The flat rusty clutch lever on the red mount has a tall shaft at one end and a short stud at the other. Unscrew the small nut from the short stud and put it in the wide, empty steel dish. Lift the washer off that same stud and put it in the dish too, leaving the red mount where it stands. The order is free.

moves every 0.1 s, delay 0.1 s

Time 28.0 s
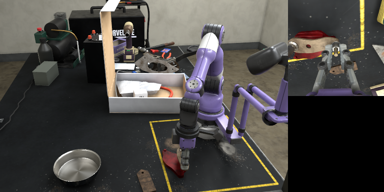C529 R532649413500600500505500400014

R500500500500481500500
R500500500500490500500
hold
hold
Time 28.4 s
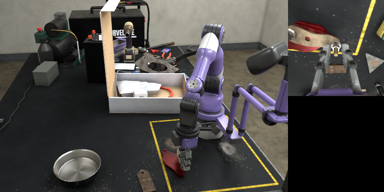C529 R532649413500600500529500404022

hold
R500500500500500500500
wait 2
R500500500500521500500
R500500500500543500500
R500500500500553500500
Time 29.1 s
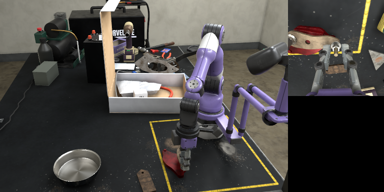C529 R532649413500600500507500400022

R500500500500557500500
R500500500500558500500
R500500500500558500500
R500500500500558500500
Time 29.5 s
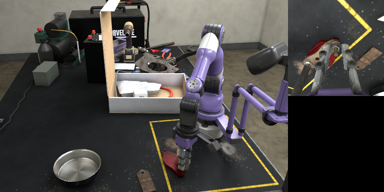C529 R532649413500600500437500422022

R500500500500555500500
R500500500500546500500
R500500500500536500489
R500500500500527500500
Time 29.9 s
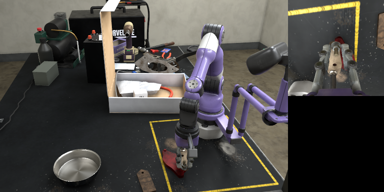C529 R532649413500600500400500499022

R500500500500516500500
R500500500500489500500
R500500500500462500500
R500500500500448500500
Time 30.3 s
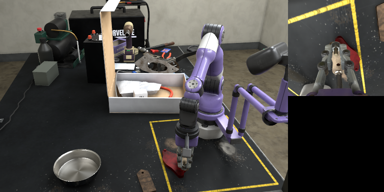C529 R532649413500600500400500500014

R500500500500444500500
R500500500500442500497
R500500500500441500497
R500500500500442500497
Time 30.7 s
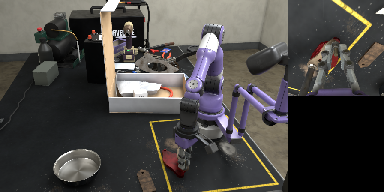C529 R532649413500600500427500432014

R500500500500445500497
R500500500500455500500
R500500500500464500508
R500500500500473500500
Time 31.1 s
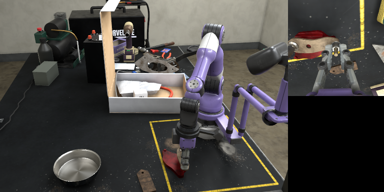C529 R532649413500600500505500400014

R500500500500484500500
R500500500500511500500
R500500500500538500500
R500500500500552500500
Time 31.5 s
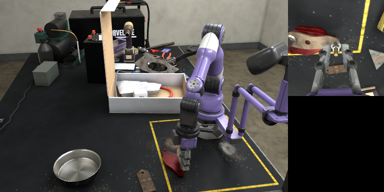C529 R532649413500600500507500400022

R500500500500557500500
R500500500500558500500
R500500500500558500500
R500500500500557500500
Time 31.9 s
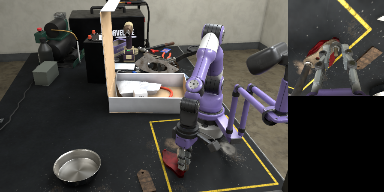C529 R532649413500600500437500423022

R500500500500555500500
R500500500500546500500
R500500500500536500489
R500500500500527500500
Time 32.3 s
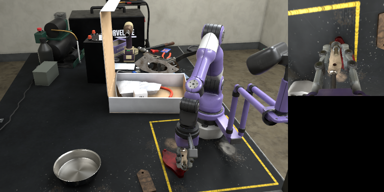C529 R532649413500600500400500492022

R500500500500516500500
R500500500500489500500
R500500500500463500500
R500500500500448500500
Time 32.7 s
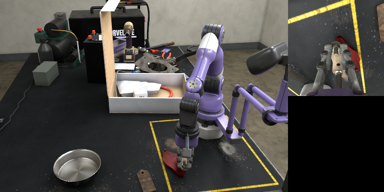C529 R532649413500600500400500500015

R500500500500443500500
R500500500500442500500
R500500500499442500496
R500500500500443500505
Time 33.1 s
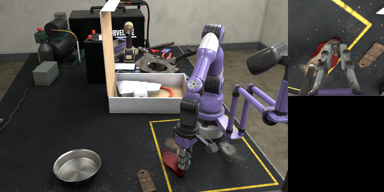C529 R532649413500600500435500424015

R500500500500445500500
R500500500500454500500
R500500500500464500510
R500500500500473500507
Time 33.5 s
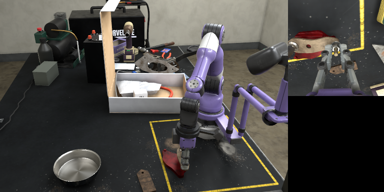C529 R532649413500600500505500400015

R500500500500484500500
R500500500500511500500
R500500500500537500500
R500500500500552500500
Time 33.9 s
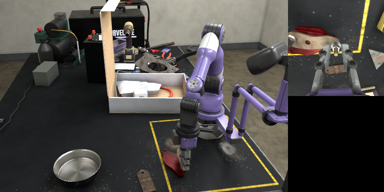C529 R532649413500600500507500400022

R500500500500557500500
R500500500500558500500
R500500500500558500500
R500500500500558500500
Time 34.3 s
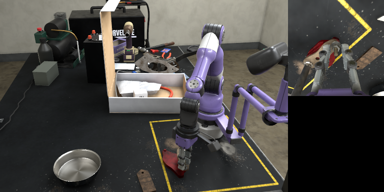C529 R532649413500600500429500430022

R500500500500555500500
R500500500500546500500
R500500500500536500489
R500500500500527500500
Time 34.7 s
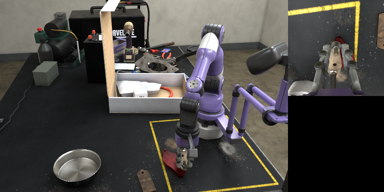C529 R532649413500600500400500499022

R500500500500516500500
R500500500500489500500
R500500500500462500500
R500500500500448500500
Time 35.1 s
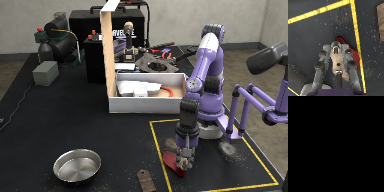C529 R532649413500600500400500509022

R500499500500444500500
R500499500500442500500
R500500500500441500500
R500500500500442500500
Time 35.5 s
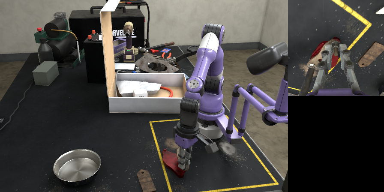C529 R532649413500600500435500424014

R500500500500445499497
R500500500500455499497
R500500500500465500510
R500500500500473500508
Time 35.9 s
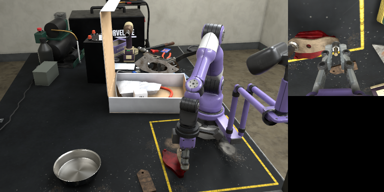C529 R532649413500600500505500400014

R500500500500480500500
R500500500500489500500
hold
hold
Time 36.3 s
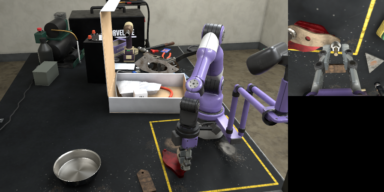C529 R532649413500600500529500404022

hold
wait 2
R500500500500521500500
R500500500500543500500
R500500500500553500500
